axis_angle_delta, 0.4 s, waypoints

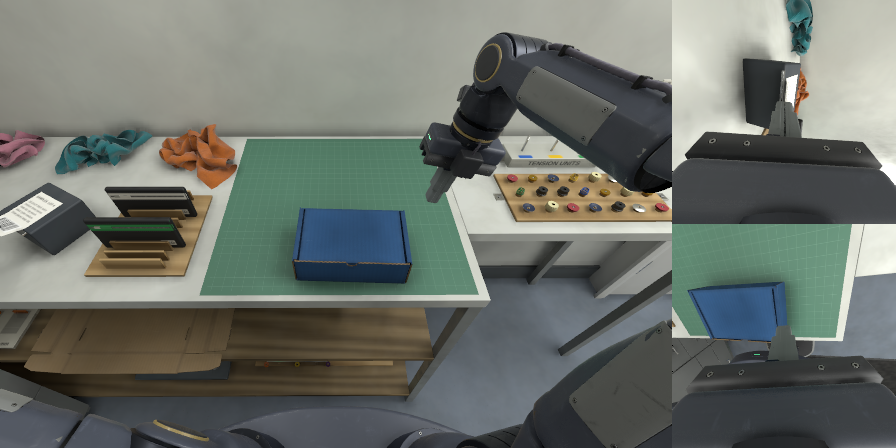R 459 -172 988, 0 21 -98, -2 -98 -21, 0. L 448 660 908, 87 -37 -34, 30 -16 94, 0. Base. Head 0 49. Camera 50 1 1379, 66 0 -75, 0 -100 0

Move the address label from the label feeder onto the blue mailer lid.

right position: 0.0 0.0 0.0; rotation: 0.99 -0.15 0.03 0.1
left position: -1.3 0.7 0.5; rotation: 0.76 0.65 -0.02 0.1; gripper: 0.0
base: 0.0 0.0 0.0
